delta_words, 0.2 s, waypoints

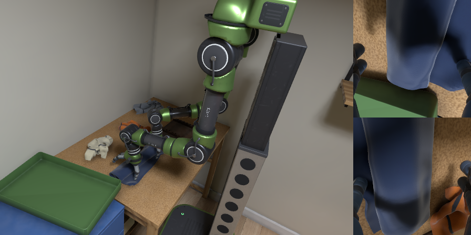R -55 892 1065, -35 92 20, -79 -40 46, 124, tips 0 -71 146, 12 70 147, -12 70 147. L -152 891 891, -34 92 20, 80 40 -46, 123, tips 0 71 145, 12 -69 147, -12 -70 146. Base. Camera 939, 7 52 85, 99 -13 0

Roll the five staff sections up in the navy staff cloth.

R down 4 away 1 tipaway 0 close 1t500500500i500500500m500499500 L left 2 down 4 away 1 tipaway 0 open 1t500500500i500500500m500500500 B500500500
